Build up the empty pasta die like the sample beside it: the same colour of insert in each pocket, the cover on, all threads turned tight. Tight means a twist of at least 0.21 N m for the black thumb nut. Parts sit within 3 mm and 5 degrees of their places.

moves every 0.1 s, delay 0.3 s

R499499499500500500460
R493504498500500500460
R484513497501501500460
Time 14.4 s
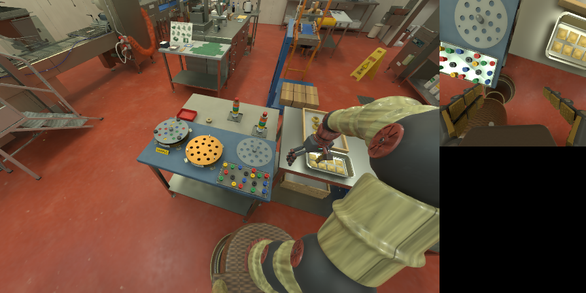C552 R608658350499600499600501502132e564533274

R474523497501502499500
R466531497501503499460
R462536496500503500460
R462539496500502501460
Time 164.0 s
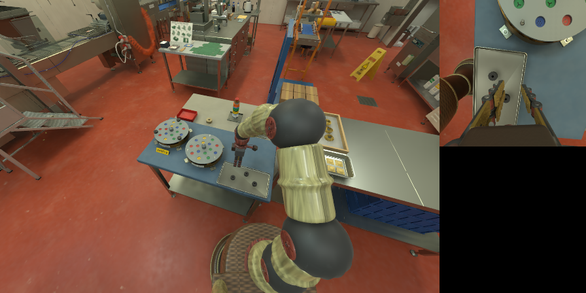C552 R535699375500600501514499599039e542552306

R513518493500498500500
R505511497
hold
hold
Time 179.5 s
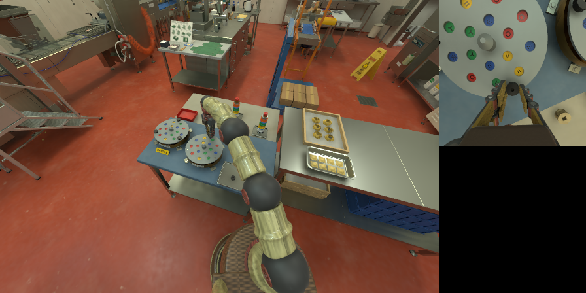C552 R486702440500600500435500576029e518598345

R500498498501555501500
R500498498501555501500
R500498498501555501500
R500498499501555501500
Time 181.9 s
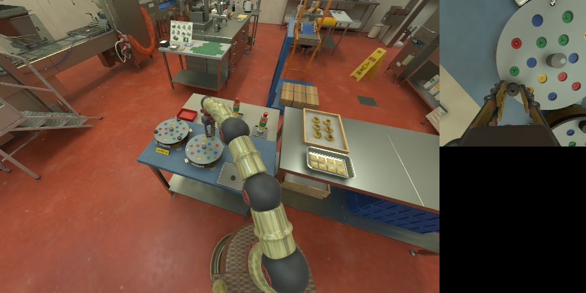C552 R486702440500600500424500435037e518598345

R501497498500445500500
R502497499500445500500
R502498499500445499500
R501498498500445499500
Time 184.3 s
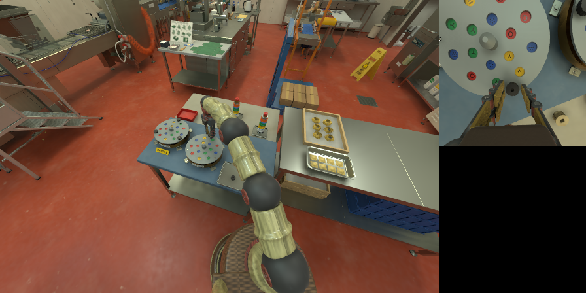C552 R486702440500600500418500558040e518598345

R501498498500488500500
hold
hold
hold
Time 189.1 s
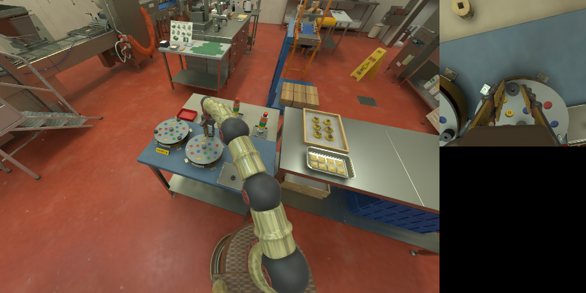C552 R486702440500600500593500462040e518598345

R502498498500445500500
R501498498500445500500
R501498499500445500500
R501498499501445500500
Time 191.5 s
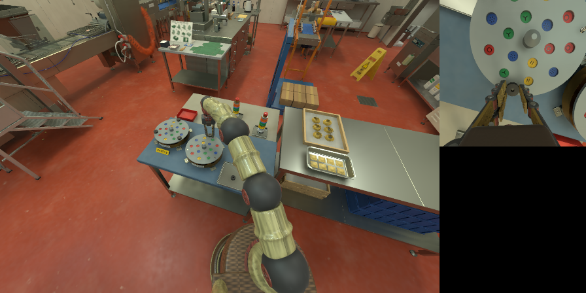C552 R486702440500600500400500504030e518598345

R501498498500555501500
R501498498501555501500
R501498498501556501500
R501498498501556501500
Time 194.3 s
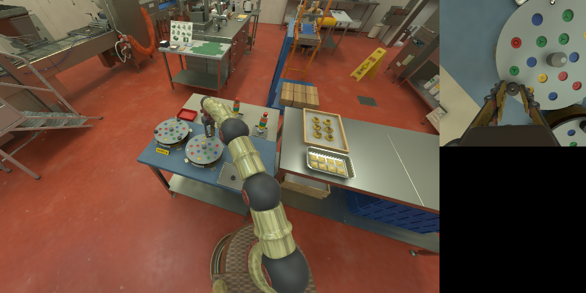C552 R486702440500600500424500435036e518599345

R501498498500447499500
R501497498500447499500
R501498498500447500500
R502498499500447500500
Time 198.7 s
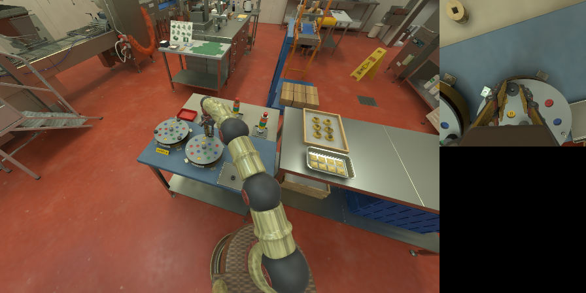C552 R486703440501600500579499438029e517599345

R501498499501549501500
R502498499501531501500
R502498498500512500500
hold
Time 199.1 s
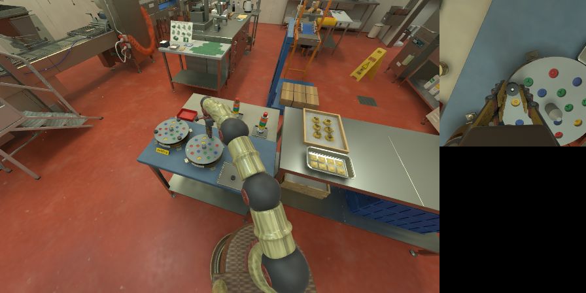C552 R486703440500600500514500401030e518599345

hold
R502498498500515500500
R502498498500530500500
R502498498500535501500
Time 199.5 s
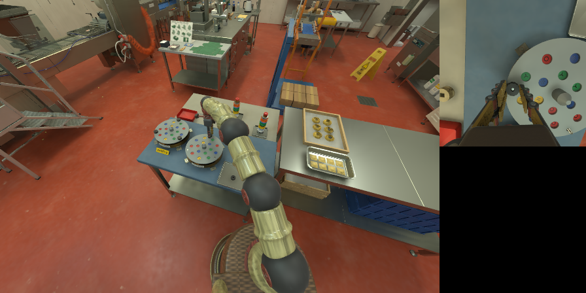C552 R486703440500600500487500401030e518599345

R502498498501535501500
R502498498500536500500
R502498498500534500510
R502498498500524500500
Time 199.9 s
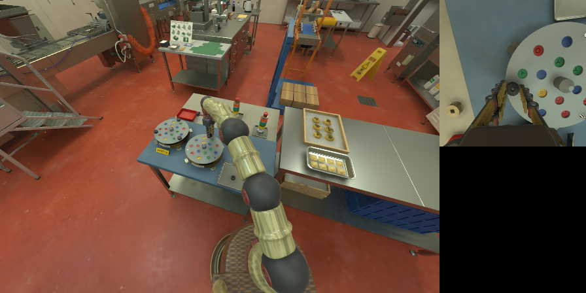C552 R486703440500600500455500410030e518598345

R502498498500512500500
R501498498500505500500
hold
hold
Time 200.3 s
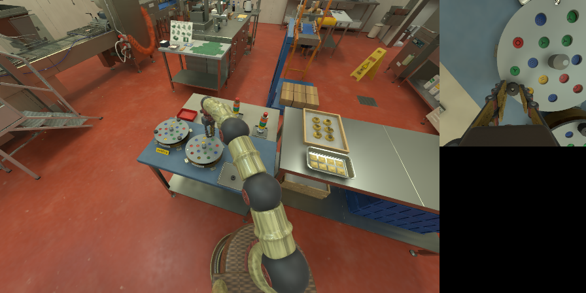C552 R486703440500600500422500438030e518598345

hold
hold
hold
R502497498500477500500
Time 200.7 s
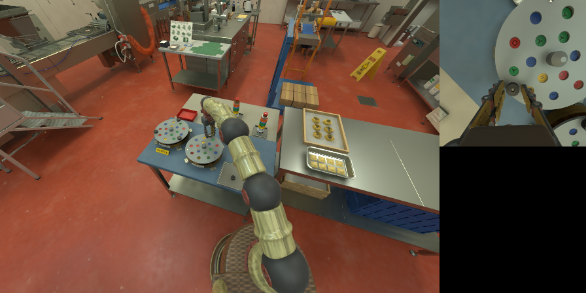C552 R486703440500600500419500441040e518598345

R502496498500454500500
R501495498500445499500
R501495499500445499500
R501495499500445500500
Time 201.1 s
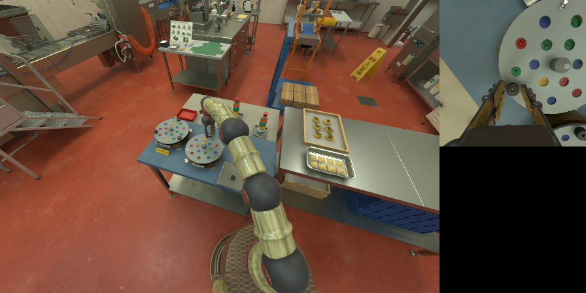C552 R486702440500600500435500424040e518598345

R501496498500444500500
R501496498500444500500
R501496498500445500500
R502496499500445500500
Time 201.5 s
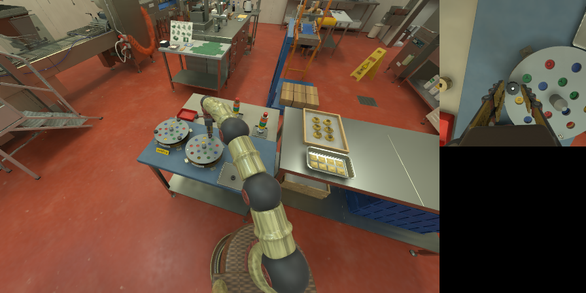C552 R486701440500600500512500401040e518598345

R502496499500444499500
R501495499500444499500
R501494498500448500500
R504485494500466500500
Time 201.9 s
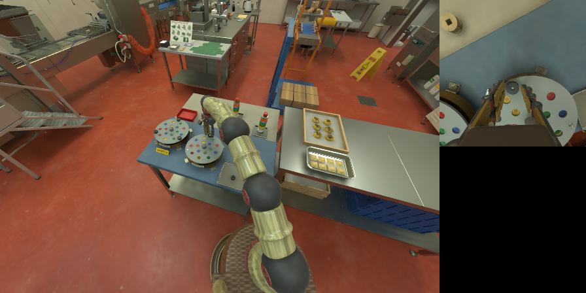C552 R486701440500600500582500442040e518597345

R509476489500485500500
R519475477500489500500
R530484464500485500500
R536491458500483500500
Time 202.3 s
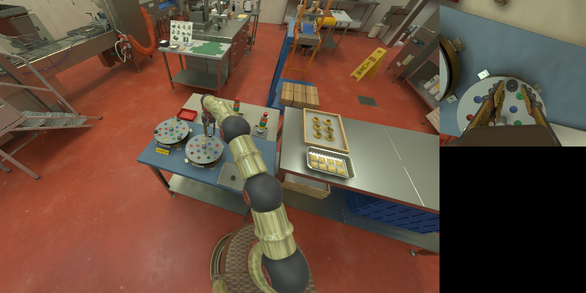C552 R487697438500600500600500501040e519595343

R536495457500482500500
R535499457499482499500
R535499457499482499500
R535499457499481499500
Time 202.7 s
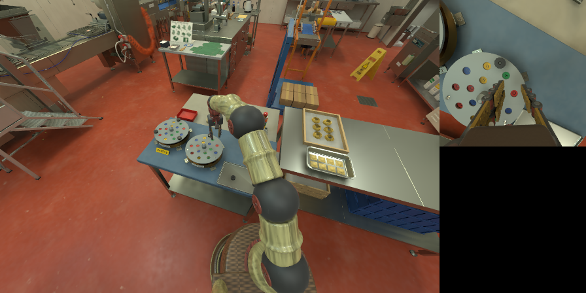C552 R499691424500600501597500523040e525577334

R536498457499481499500
R536498457499482500500
R536498457499482500500
R536498457499481499500
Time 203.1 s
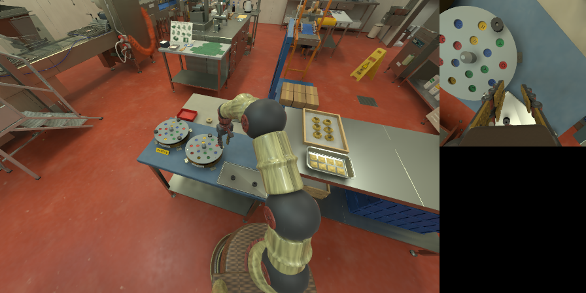C552 R514691406500600501587500549040e532563323

R536499457499481499500
R536500457499482499500
R536502457499482499500
R536503457500482499500
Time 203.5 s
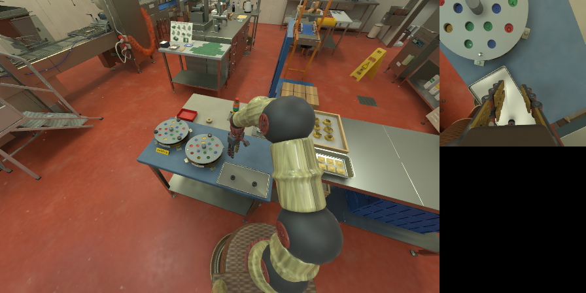C552 R528691387500600501570500572040e540553311

R535505457500482499500
R535509458499482499500
R534514460499482499500
R531522464499484500500
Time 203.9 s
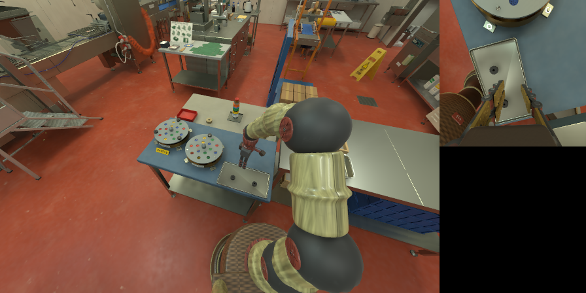C552 R543693369500600501548499588040e547547300

R526528470499487500500
R516528481500492499500
R507522491500496499500
R502511496
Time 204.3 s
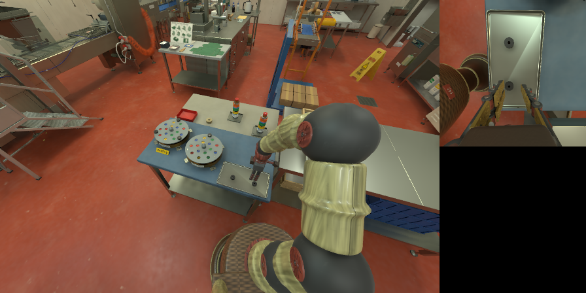C552 R557701353499600500524500597040e552545294

hold
hold
R501498499
hold
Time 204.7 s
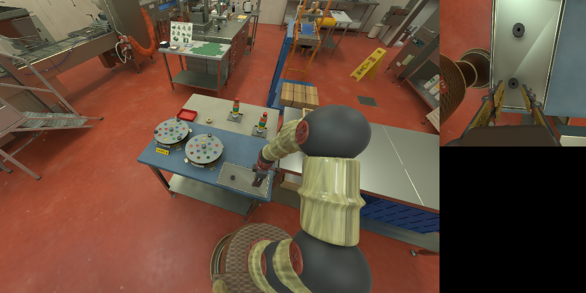C552 R559710349500600500519500598040e555549298

hold
R500499500
R500500500
R500499500
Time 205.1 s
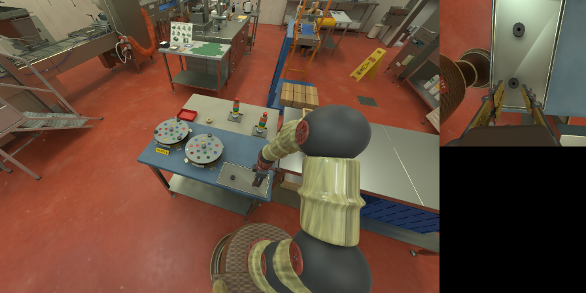C552 R560709349500600500519500598040e555549298

hold
hold
hold
R501507500
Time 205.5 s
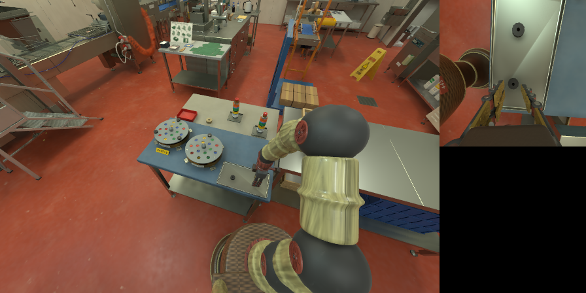C552 R559710349500600500519500598040e555549298

R501515500
R501517500
R501514500
R501511499
R500509498
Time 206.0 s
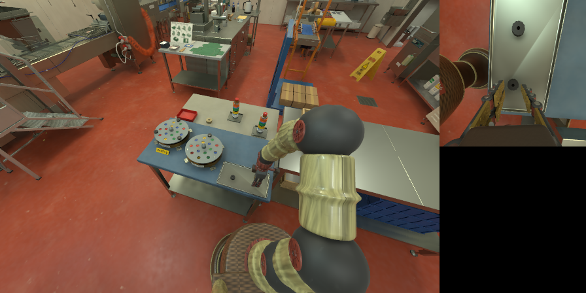C552 R559713350500600500519500598040e555552302

R500505498
hold
hold
R501498500500500500480
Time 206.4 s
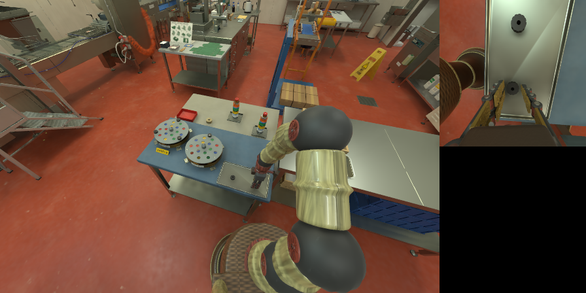C552 R560719350500600500519500598040e555555305

R501499500
hold
hold
hold
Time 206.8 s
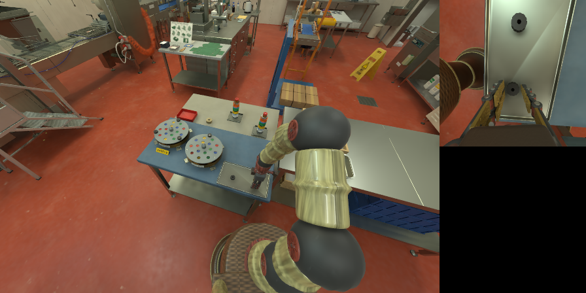C552 R560719350500600500519500598040e555556306

hold
hold
hold
hold
hold
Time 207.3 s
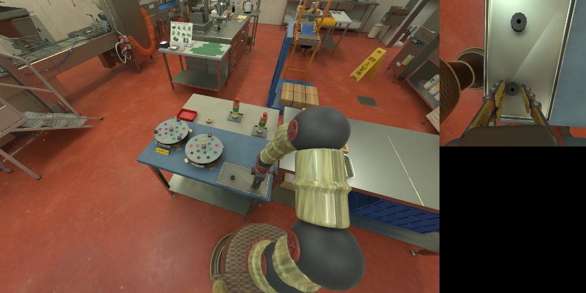C552 R560720350500600500519500598034e555556306

hold
hold
hold
hold
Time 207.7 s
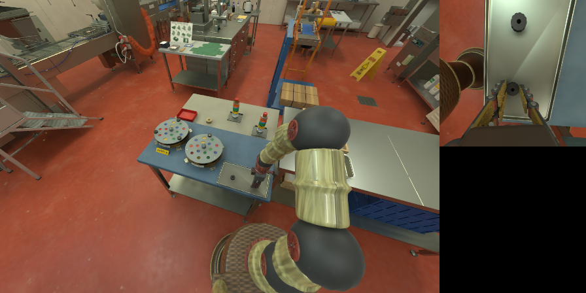C552 R560720350500600500519500598030e555556306

R500499498
hold
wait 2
R500486499
R499472500500499500500
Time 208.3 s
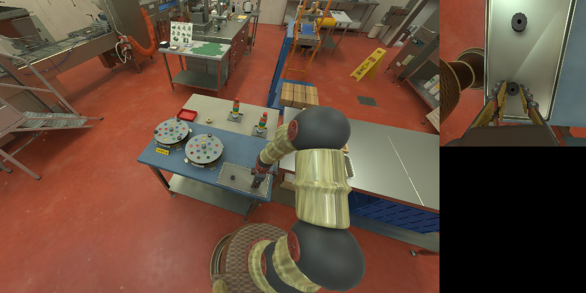C552 R559720350500600500519500598030e555556306

R495458503500497500500
R490452505500495500500
R483451510500493500500
R476455515499490500500
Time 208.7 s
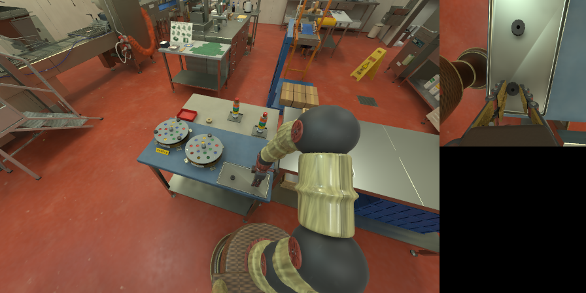C552 R559712350500600500518500598030e555552301

R469462520499487500500
R464469524500484501500
R460477524500482501500
R459483525500481501500
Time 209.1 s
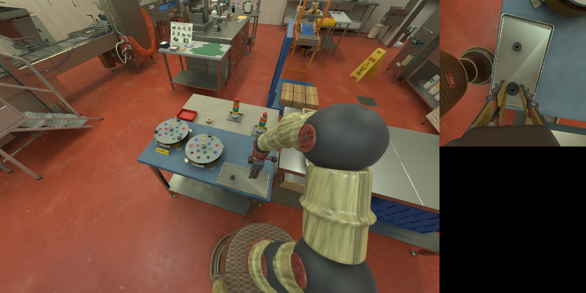C552 R551692355501600500506500600030e551543291

R459489525500482501500
R459493526500482501500
R459497525501481501500
R459498525501481501500
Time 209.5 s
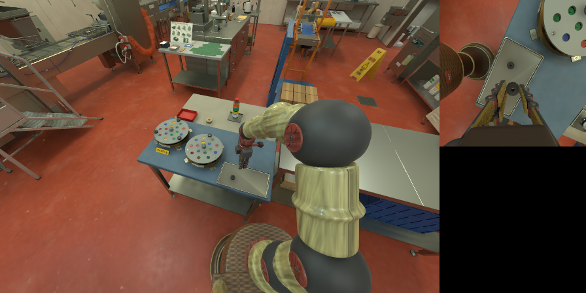C552 R534684366501600500479500598030e545542291

R459499525501482501500
R459500525500482501500
R460501525500482501500
R463501523501483501500
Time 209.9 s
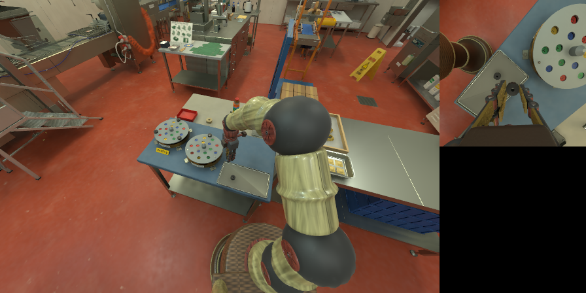C552 R516683378501600500453501588030e537545299

R472502517501488501500
R482502511501492501500
R492501504501496501500
hold
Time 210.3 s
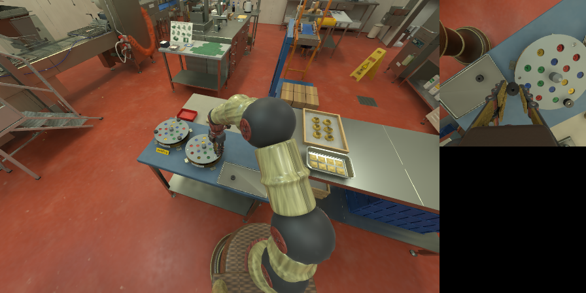C552 R499684388501600499432501573030e529552308

hold
R502498499500500500500
R501501500
R501510500
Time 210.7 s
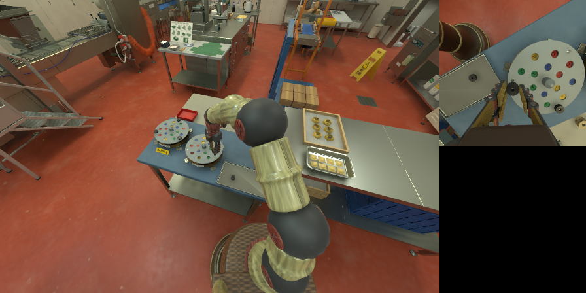C552 R496685390500600500428500570030e527554310

R502519499
R503522499
R502520499
R501516499
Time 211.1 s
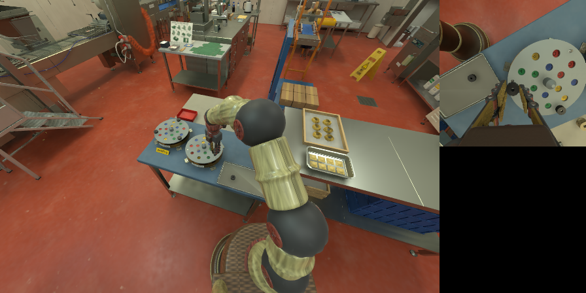C552 R496688391500600500428500570030e526555312

R501512498
R501506498
hold
hold
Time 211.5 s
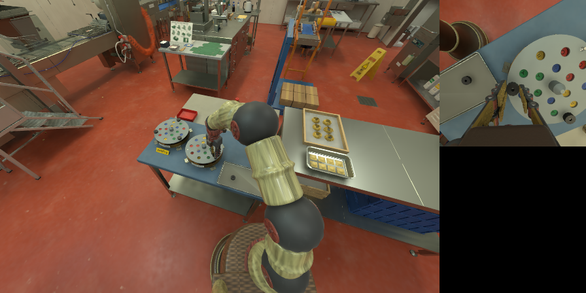C552 R496697390500600500428500570030e525559315

hold
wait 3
R501499499
R502501499
R502503499
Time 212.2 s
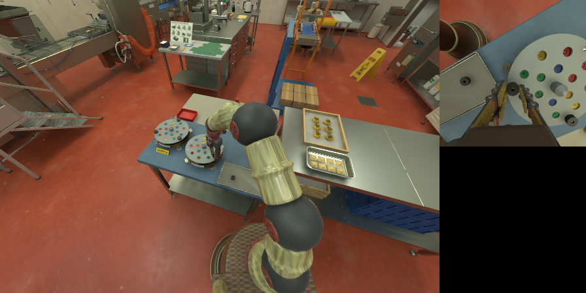C552 R496698390500600500428500570030e525560316

R501503499
R501503499
R501504499
R501502499
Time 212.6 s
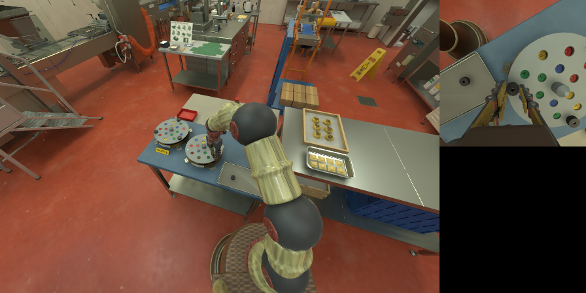C552 R496699391500600500428500570030e524561316

hold
hold
hold
R502498499500522500500
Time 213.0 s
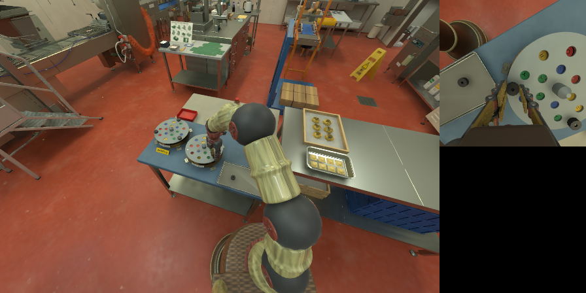C552 R496701390500600500428500570030e524562317

R502498499500545500500
R502498499500554500500
R502498499500555501500
R502498499500555501500
R502498499500555500500
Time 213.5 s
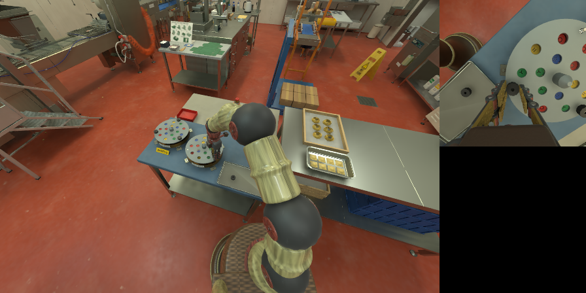C552 R496701390500600500454500589030e524562317

R501498499500556500500
R502498499500556500500
R502498499500555500500
R502498499500554501500
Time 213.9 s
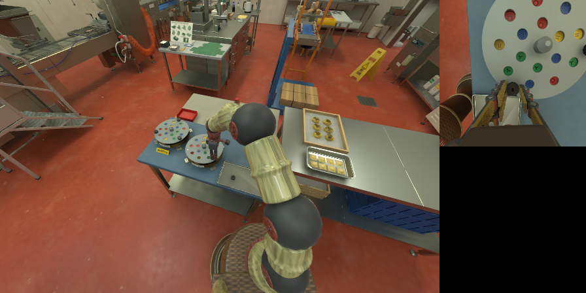C552 R496701390500600500533500594030e524562317

R502498499501555501500
R502498499500555500500
R502498499500555501500
R502498499500555501500
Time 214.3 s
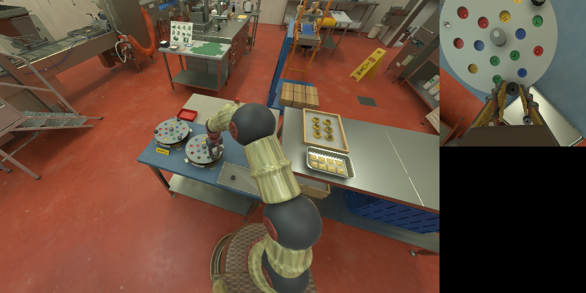C552 R496701390500600500592500540030e525562317

R502498499500554501500
R502498499500554501500
R502498499501555501500
R502498499501555500500
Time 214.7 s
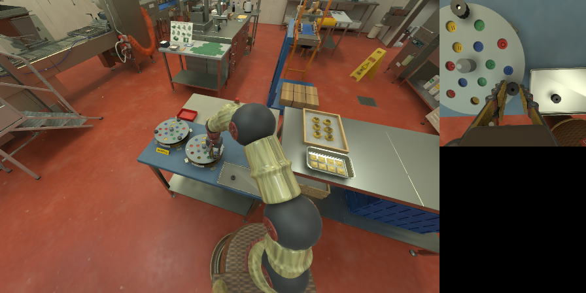C552 R496701390500600500591500459030e525562317

R502497499501555500500
R502497499501555501500
R502497499501555501500
R502497499500554500510
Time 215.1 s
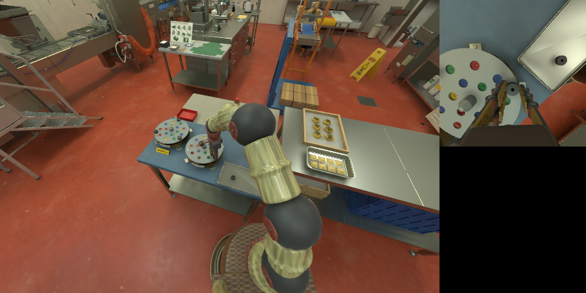C552 R496701390500600500533500406030e525562317

R502497499500554500500
R502497499500547500500
R502497499500509500500
R502497499500468499500
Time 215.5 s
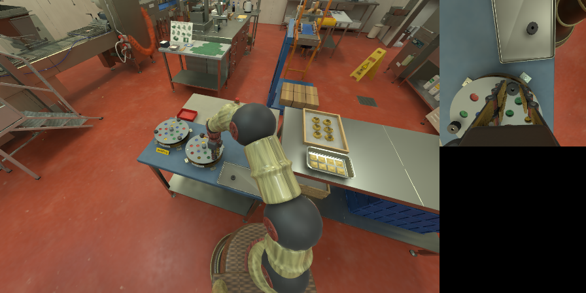C552 R496701390500600500454500411030e525562317

R502498499501449499500
R500499499500445500500
R500499499500444500500
R501498500500444500500
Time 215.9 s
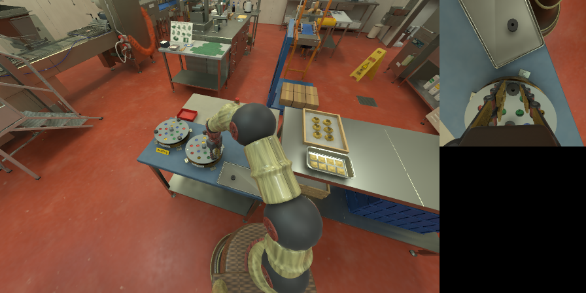C552 R497701390500600500441500420038e524562317

R501498499500445499500
R501498499500445499500
R501498499500445500500
R502498499500445500500
